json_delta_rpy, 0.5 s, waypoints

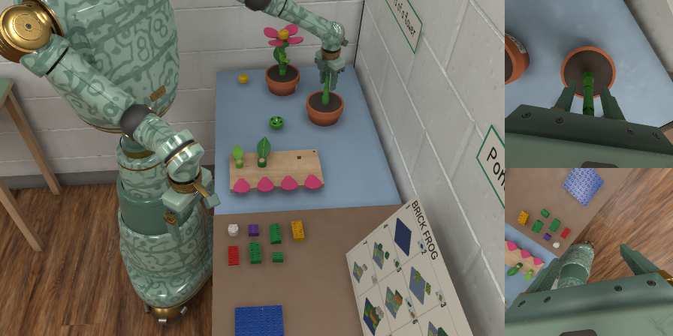R 475 -268 1080, 0 0 -100, 0 -100 0, 110. L 395 600 880, 1 2 -100, 93 -37 0, 45. Base. Camera 949 -703 1896, -40 56 -72, 84 55 -3

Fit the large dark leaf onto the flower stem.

{"right": {"position": {"x": 0.2, "y": 0.3, "z": -4.3}}, "left": {"position": {"x": -0.6, "y": 0.4, "z": 70.3}, "rotation": {"roll": 0.0, "pitch": -0.1, "yaw": 0.1}}, "base": {"forward": 0.1, "left": 0.2, "turn_left": 0.0}}
